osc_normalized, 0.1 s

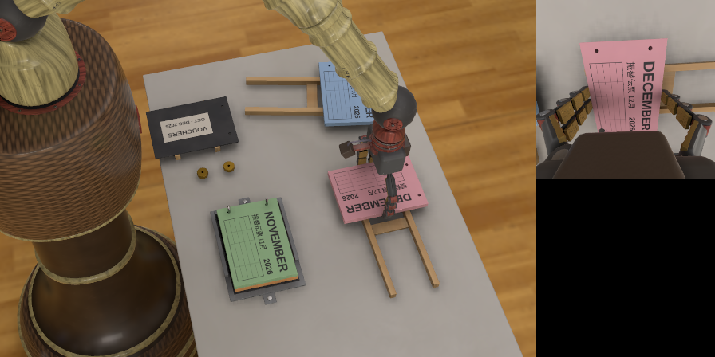R 665 -244 23, -1 1 -100, -1 -100 -1, 127. Base. Camera 233 -1084 1455, 12 54 -83, 97 -24 -1

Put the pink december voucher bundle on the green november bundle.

[-0.003, 0.002, 0.052, 0.000, 0.000, 0.000, -0.76, 0.000, 0.000, 0.000]
